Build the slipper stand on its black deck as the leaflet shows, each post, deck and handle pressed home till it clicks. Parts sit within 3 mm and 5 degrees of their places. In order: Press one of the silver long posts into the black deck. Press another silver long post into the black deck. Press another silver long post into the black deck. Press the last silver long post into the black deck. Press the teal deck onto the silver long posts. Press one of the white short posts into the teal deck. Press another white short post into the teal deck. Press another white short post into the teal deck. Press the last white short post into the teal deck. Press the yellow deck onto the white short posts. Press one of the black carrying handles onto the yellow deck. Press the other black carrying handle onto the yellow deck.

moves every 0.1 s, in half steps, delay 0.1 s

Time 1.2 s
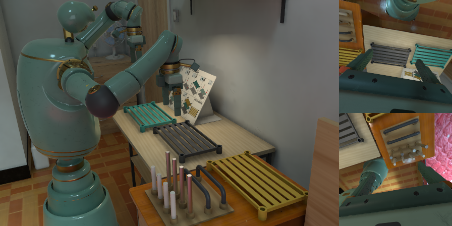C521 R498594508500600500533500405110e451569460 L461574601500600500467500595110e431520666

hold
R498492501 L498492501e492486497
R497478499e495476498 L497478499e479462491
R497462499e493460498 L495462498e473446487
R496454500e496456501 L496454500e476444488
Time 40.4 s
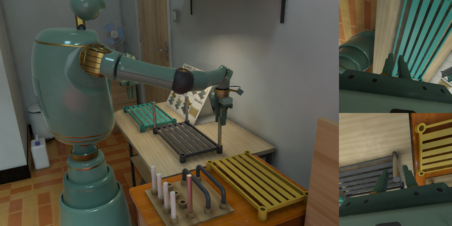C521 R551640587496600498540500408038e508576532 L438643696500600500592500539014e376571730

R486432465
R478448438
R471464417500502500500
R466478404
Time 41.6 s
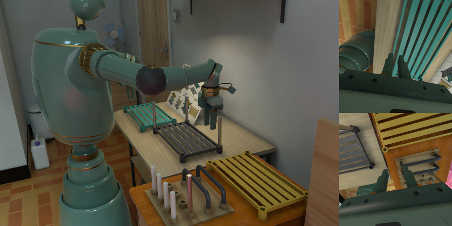C521 R532624535498600499539500408038e484563486 L437643696500600500592500539014e376571730

R465504400
R465504400500500500500
R463504401
R463504401
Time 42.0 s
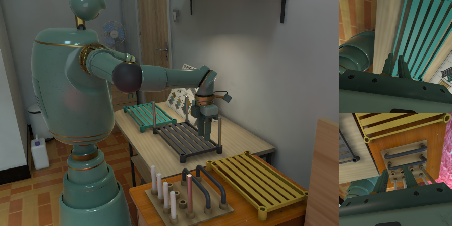C521 R525625513499600499540500408038e468557476 L437643696500600500592500539014e376571730

R463506401500500500500e430482474
R465508400501500497500
R465510400
R464512404
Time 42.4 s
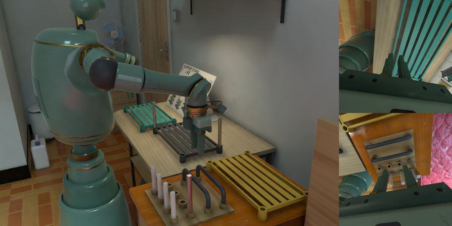C521 R518627491500600500540500408038e453552470 L437643696501600500592499539014e376571730

R470512417
R475514430
R480514450e477504496
R488512470
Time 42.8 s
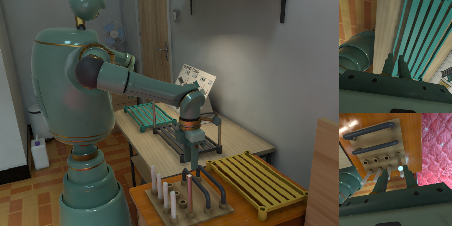C521 R512630474500600500539500408038e445550468 L437643696500600500592500539014e376571730

R495506487
hold
hold
hold
hold
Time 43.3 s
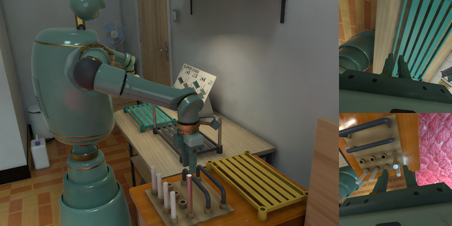C521 R511631472500600500540500408038e443551468 L437643696500600500592500539014e376571730

R500524500
R500550500
R499564498
R497564499
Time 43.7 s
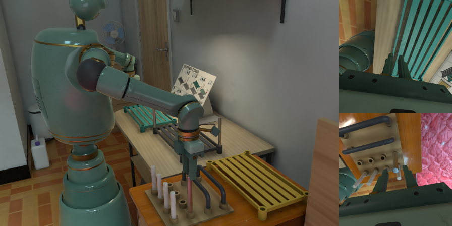C521 R511639472500600500539500408038e445552468 L437643696500600500592499539014e376571730

R498552501
R500536500
R499518498
hold
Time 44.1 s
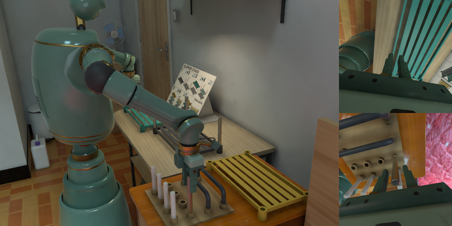C521 R511649472500600500539500408038e450554469 L437643696500600500592500539014e376571730

hold
hold
R501498502500500500462
hold
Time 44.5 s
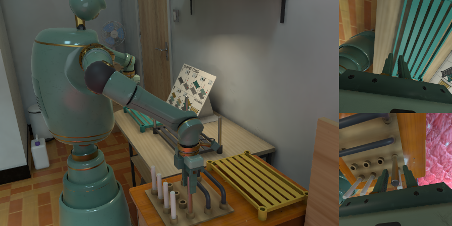C521 R511649472500600500539500408038e450554469 L437643696500600500592499539014e376571730

hold
hold
R499498498
R500484500e486502497
R500468500
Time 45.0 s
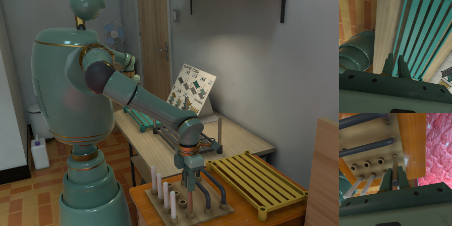C521 R511649472500600500539500408015e450554469 L437643696500600500592500539014e376571730

R498452501
R497440503
R492430518
R485424538
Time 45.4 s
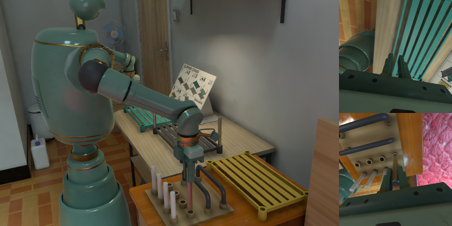C521 R510639472500600499539499408015e445552468 L437643696500600500592500539014e376571730

R478438565e471482498
R475456589e483486500
R476474602e501490502
R477488606e516494502
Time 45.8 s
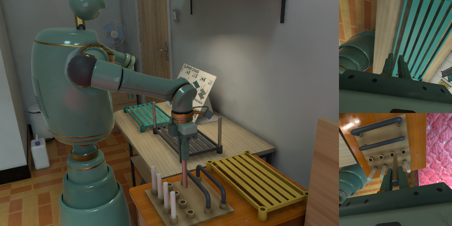C521 R506626485500600499540499408015e440548468 L437643696500600500592500539014e376571730

R481496609e529498503
R484502612e545504506
R490506611e559514509
R493510613e572522514
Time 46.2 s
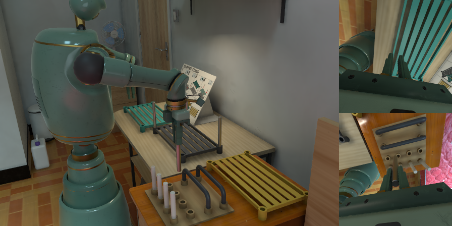C521 R502624508500600499539499408015e445547469 L437643696500600500592500539014e376571730

R497512611e581530520
R501514611e592540530
R505514610
R507518609
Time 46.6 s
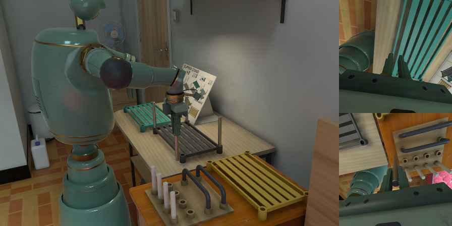C521 R501627532499600499539499408015e463554473 L437643696500600500592499539014e376571730

R510520608
R514522606
R516522595500500500500
R516522578
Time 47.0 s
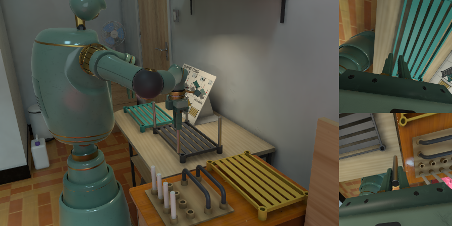C521 R503631555499600499539500408015e484566487 L437643696500600500592500539014e376571730

R513522555
R508518531
R503510514
hold
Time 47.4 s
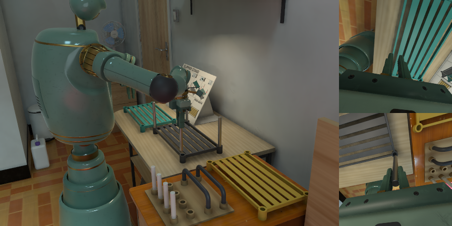C521 R505636568498600499539500408015e493573498 L438643696500600500592500539014e376571730

hold
R503514497502500499500
R504528494
R502528495502500499500
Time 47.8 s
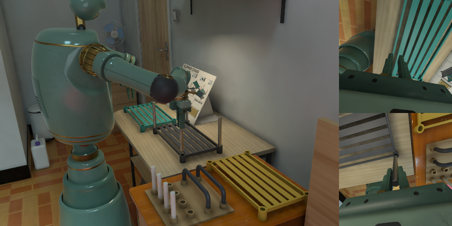C521 R506638568499600500539500408015e493574498 L437643696500600500592499539014e376571730

R499522498e499500498
R499518498
R500516500
R500514500
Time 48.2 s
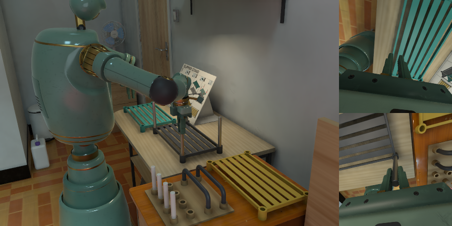C521 R506643568499600501539501408015e492574498 L437643696500600500592500539014e376571730

R499512498
R499508498
R498506501
R500506500
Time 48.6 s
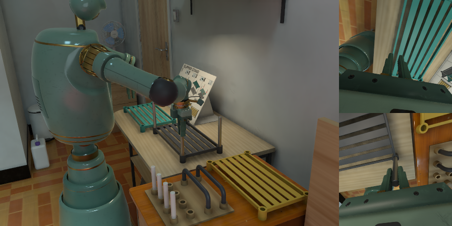C521 R506646568499600501539501408015e492576498 L437643696501600500592499539014e376571730

hold
hold
R500500500
hold
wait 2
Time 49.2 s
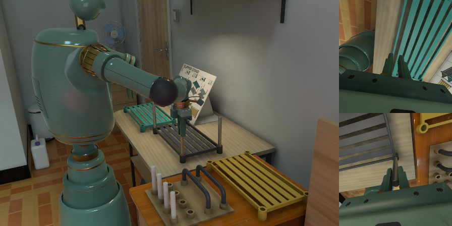C521 R506646568499600501539501408015e493576498 L437643696500600500592500539014e376571730

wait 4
R500500500500500500523
hold
hold
hold
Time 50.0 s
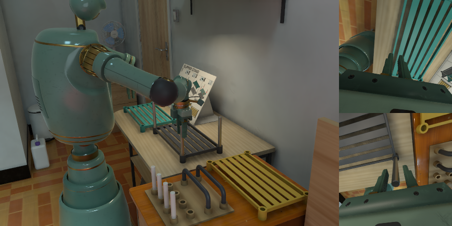C521 R506646568499600501539501408038e493576498 L437643696500600500592500539014e376571730

R497494499 L500504500
R497480499 L501518502
R500462500 L501536502
R500440500 L501554502
R502426495501498497500 L501566504
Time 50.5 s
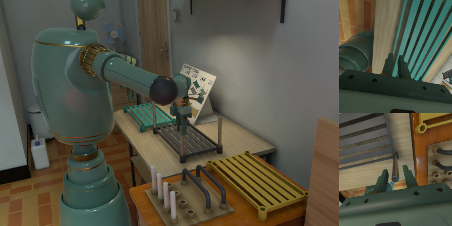C521 R506642568499600501539501408038e492574497 L438647696500600500592500539014e377573730

R512428471502488495500 L501566502500500500500
R520438447502476495500 L500558500
R520454430504468494500 L500542500
R517468422505466491500 L498528501
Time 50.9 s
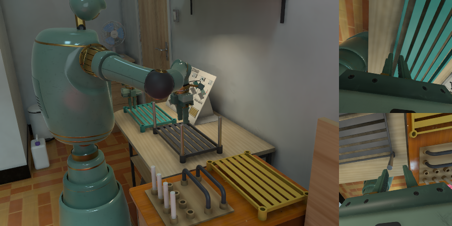C521 R509627562502600502548501412038e488567491 L438661697500600500592500539014e380579728

R510478421505464491500 L498512501
R501482426507464491500
R495486429507464491500
R488488432508464493500
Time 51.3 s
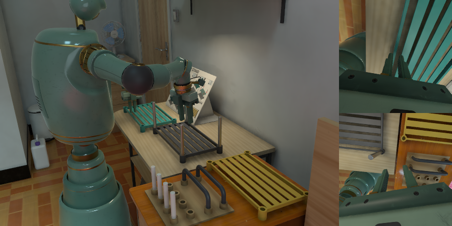C521 R511621546507599509569501428038e472558478 L438665697500600500592500539014e380581728

R481490435509464494500
R473492437509464494500e414474474
R466494442510464494500e412482479
R461496444510464494500e412486485
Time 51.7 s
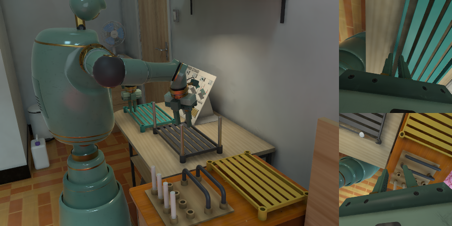C521 R507619531509598517586501449038e454550470 L438665697500600500592500539014e380581728

R453496447511464496500e412490490
R446498450510464498500e413496493
R439500453510464498500e416500499
R433502456510464498500e415504503
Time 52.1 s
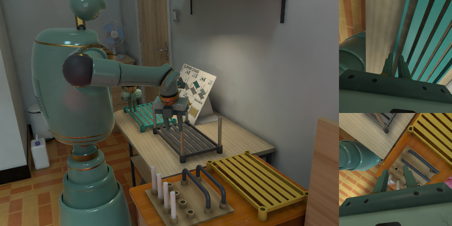C521 R498618520507596527596500474038e434548468 L438665697500600500592500539014e380581728

R432506464510468498500
R435508472508472499500
R450510483506480500500 L500500500
R466512490504486500500
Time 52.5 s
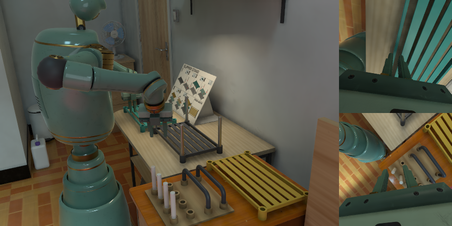C521 R484620512502594535600499497038e417549469 L438665697500600500592500539014e380581728

R483508496
hold
hold
L497514499
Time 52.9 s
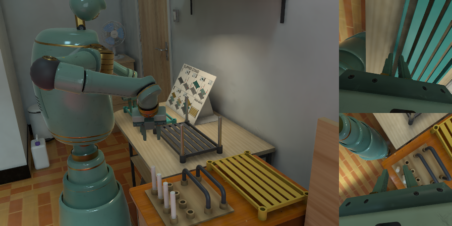C521 R479621511500593537600499503038e413550470 L438665697500600500592500539014e380581728

L497528497
L497538499
L499540498
L500536500
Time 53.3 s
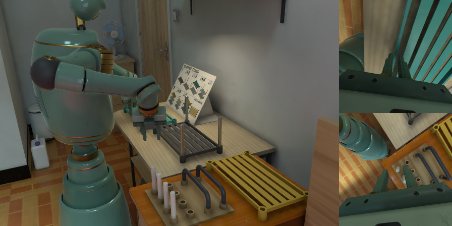C521 R479621511499593537600499503038e413549470 L438670697500600500592500539014e381583727

L500526500
R499500498 L500512500
hold
hold
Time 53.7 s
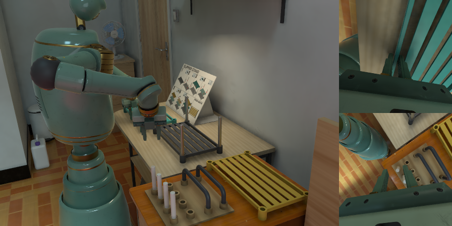C521 R479621511499593537600499503038e413549470 L438676697500600500592500539014e382586726

hold
L500500500498500501486
hold
L500500500500500500500
hold
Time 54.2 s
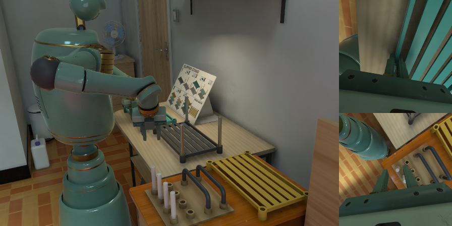C521 R479621510499593537600499503038e413549470 L438676697500600500592500539007e382586726

L500494500
L500480500
L500464500
L500452500
L500434500
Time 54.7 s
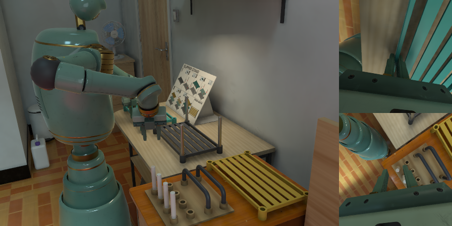C521 R479621511499593537600499503038e413549470 L437673697499600500592501539007e381584726

L501414502
L501398502
L501390502
L500388500
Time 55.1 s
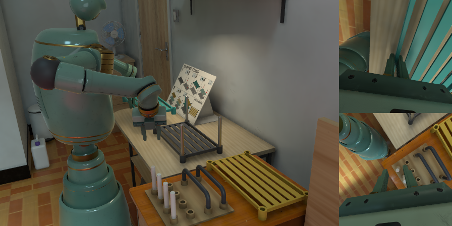C521 R479621510499593537600499503038e413549470 L437655697499600500592501539007e378577729

L502388499e492448507
L506390493502500499500
L512390482
R500500500 L522398463
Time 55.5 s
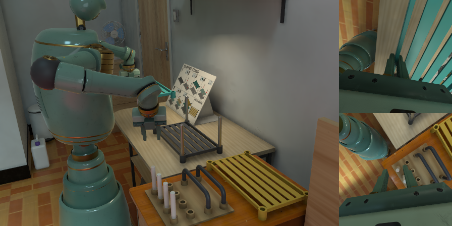C521 R479621511499593537600499503038e413549470 L438632696500600500592501540007e376566731

L534412444
L542434427
L552454413
L554474408
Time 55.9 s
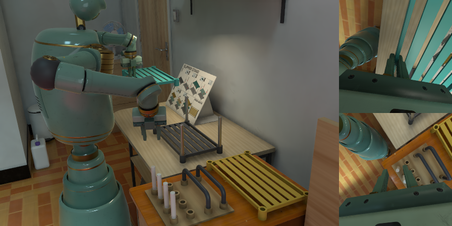C521 R479621511499593537600499503038e413549470 L444613685499600500592501540007e389558730

L556488403
L555496401
L554496403
L556498403
